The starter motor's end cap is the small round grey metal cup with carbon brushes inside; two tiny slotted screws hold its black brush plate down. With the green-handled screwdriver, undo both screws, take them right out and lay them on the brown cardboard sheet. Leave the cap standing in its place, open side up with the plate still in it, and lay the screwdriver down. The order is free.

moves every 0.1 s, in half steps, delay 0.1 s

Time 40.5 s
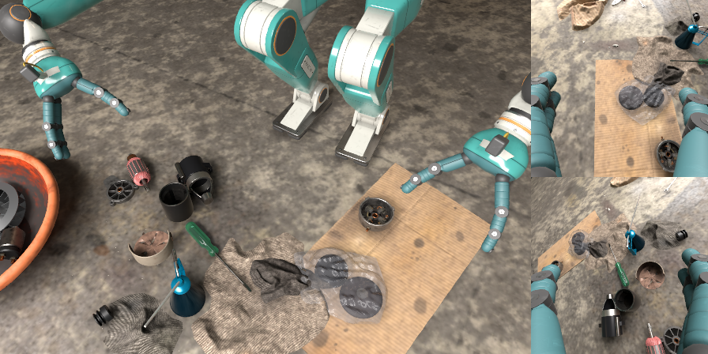C551 R415632392552558438415540466126t500425646i512574647m488574647e425594491 L571638348443566450434500575126t500575645i512426647m488426647e652559416

hold
E490496
E464486
E431474
E403463
E390458
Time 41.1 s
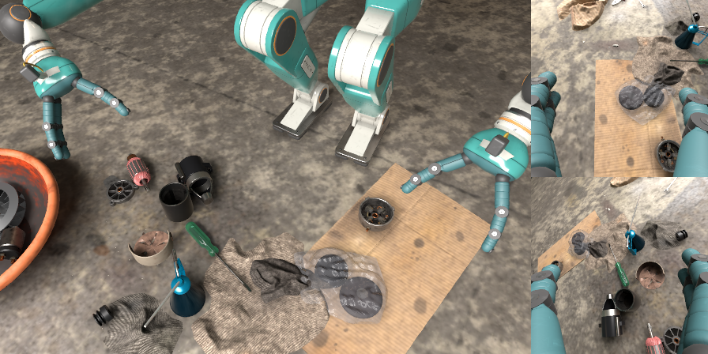C551 R415632392552558438415540466126t500425646i512574647m488574647e425594491 L571638348443565450434500575126t500575645i512426647m488426647e652559416

E396460
E422470
hold
hold
hold
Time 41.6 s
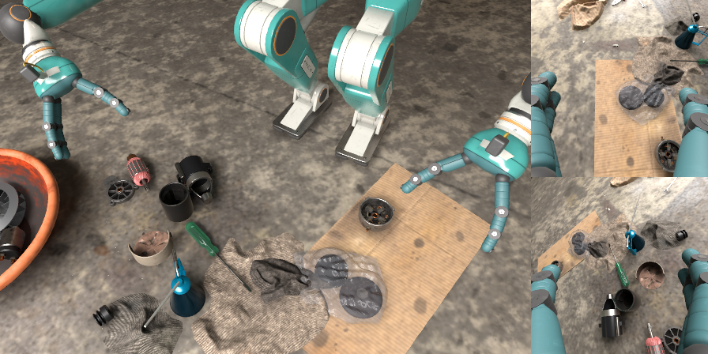C551 R415632392552558438415540466126t500425646i512574647m488574647e425594491 L571638348443565450434500575126t500575645i512426647m488426647e652559416

hold
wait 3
R500504500 L500504500
R500518500e495510503 L500516500e493526519
R500532500e490522504 L500530500e486546530
R500536500e490528504 L499536498e485552528
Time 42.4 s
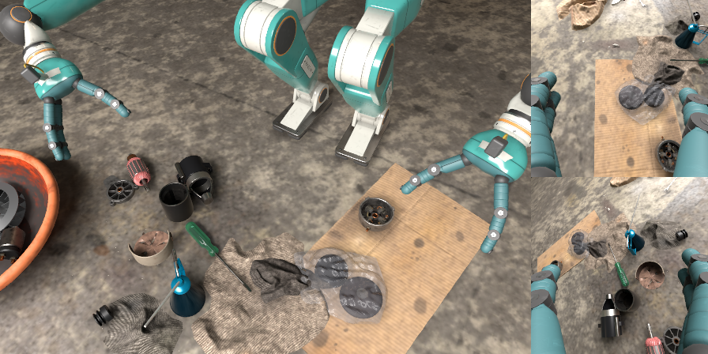C551 R415635392552558438415540466126t500425646i512574647m488574647e424596492 L571641348443566450434500575126t500575645i512426647m488426647e651564419

R500530500e494524502 L500532500e486544526
R500520500e497512502 L501522502e487532525
Re497502502 Le492516517
hold
hold
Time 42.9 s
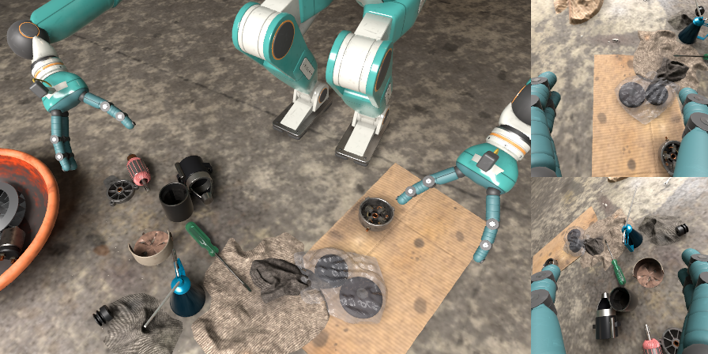C551 R415640392552558438415540466126t500425646i512574647m488574647e423599492 L571647348443565450434500575126t500575645i512426647m488426647e648571424

R502502499t500501500i500499500m500499500
R509506499503496505500t500509500i500491500m500491500
R517510497505492511500t500512500i500488500m500488500
R533520493511486521500t500511499i500489499m500489499
R550530490518478531500t500508499i500490499m500490499
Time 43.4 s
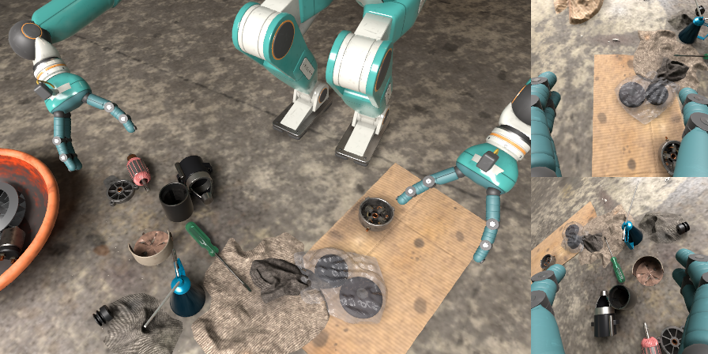C551 R418642392551563442414536463111t500435646i512563647m488563647e422599491 L571647348443565450434500575126t500575645i512426647m488426647e648571424

R564538485521472541500t500506500i500489500m500489500
R572546483523470544500t500506500i500488500m500488500
R576550482524470546500t500506500i500488500m500488500
R575554484523470544500t500507500i500488500m500488500
R569562482521472541500t500508500i500488500m500488500
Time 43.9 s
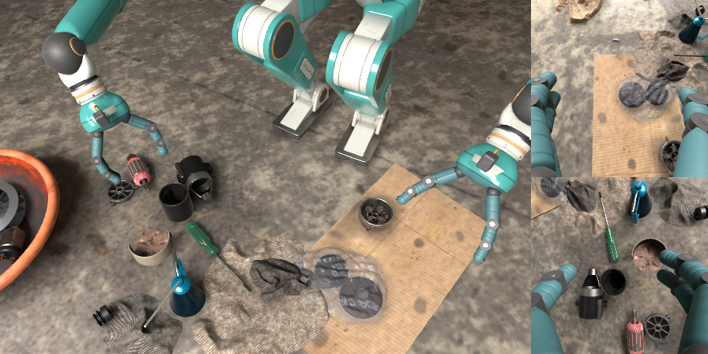C551 R438656388530591472419509443081t500447646i512544646m488544646e420600479 L571647348443566450434500575126t500575645i512426647m488426647e648571424

R561572480520476535500t500509500i500488500m500488500
R547582480513484525500t500509500i500494500m500494500
R531586482507490515500t500509500i500495500m500495500
R520580487t500509500i500496500m500496500
R512568490t500501500i500499500m500499500
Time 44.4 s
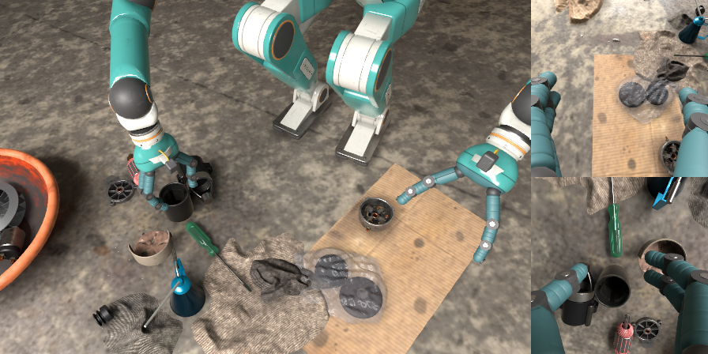C551 R449676384514598485427500432058t500459646i512534647m488534647e429606465 L571647348443566450434500575126t500575645i512426647m488426647e648571424

R507548496t500508499i500492499m500492499
R502528496t500503500i500499500m500499500
R501512497t500505500
Rt500506500i500497500m500497500
R500500500t500514497i500490498m500490498
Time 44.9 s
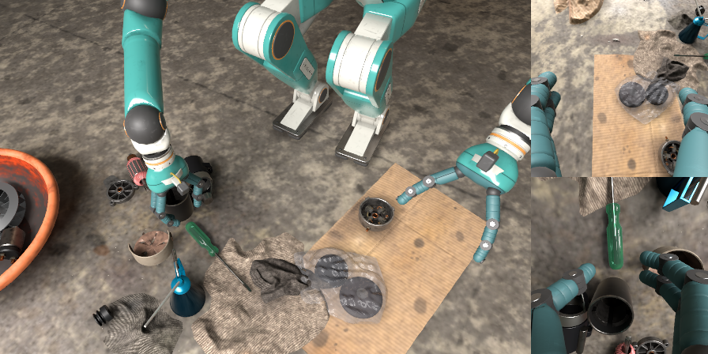C551 R451685383514598485427500432048t500466645i512530646m488530646e433608463 L571647348443566450434500575126t500575645i512426647m488426647e648571424

Rt500501500i500501500m500501500
R501502502
R503508501
R504520500
R508538497
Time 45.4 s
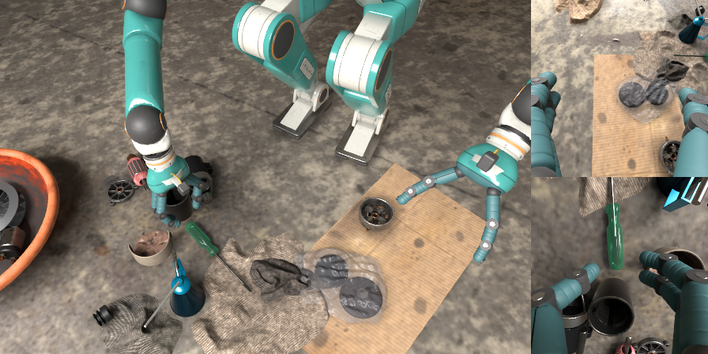C551 R451688383514598485426500432045t500468645i512530646m488530646e433608462 L571647348443565450434500575126t500575645i512426647m488426647e648571424

R512554497
R517566497500502500500
R514568496
R510556496
R507542496
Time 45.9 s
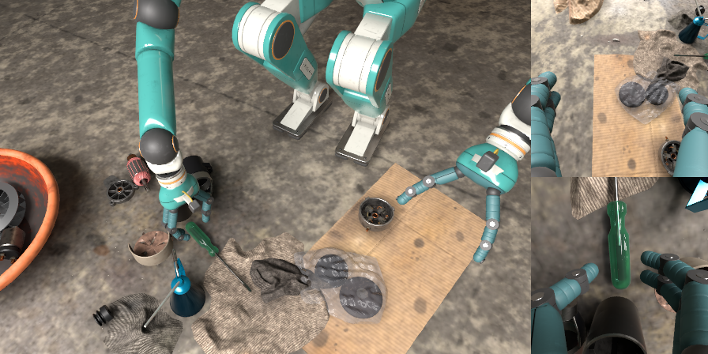C551 R455703382514598485426501433045t500468645i512530646m488530646e441611456 L571647348443566450434500575126t500575645i512426647m488426647e648571424

R506530494
R505522497
R503514501
Rm500503502
Rm500504503
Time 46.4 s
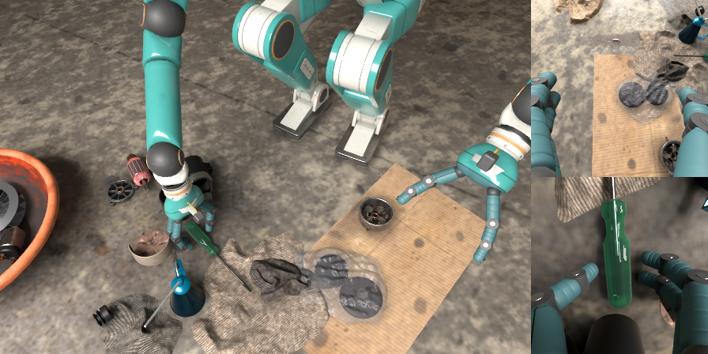C551 R455707381513598484426499433044t500468645i512530646m488528645e444611453 L571647348443565450434500575126t500575645i512426647m488426647e648571424

Rm500505503
Rt500504500i500496500m500500502
Rt500512500i500488500m500491502
hold
Rt500512500i500488500m500490501
R509514506t500499500i500493500m500489501
Ri500501500m500489501
